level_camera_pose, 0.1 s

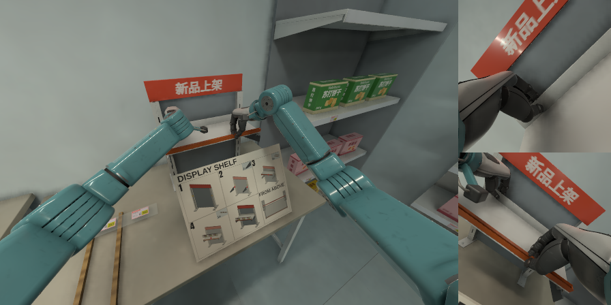R 24 283 533, -22 97 14, -43 -23 87, 5, tips 16 34 124, 21 53 125, 8 54 125. L -222 272 576, -31 79 53, 32 61 -72, 0, tips 16 -38 122, 22 -52 125, 5 -52 124. Base. Head -12 35. Camera 589, 0 57 82, 100 0 0
R506571383478597514457477587005t500500500i500500500m500500500 L444568394469579553532561428000t500500500i500500500m500500500 B500500500 E500500

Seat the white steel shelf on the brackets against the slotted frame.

R506572384478596514457477587000t507536482i499479489m498486493 L444569395469578554531562428000t501471485i497522488m500511493
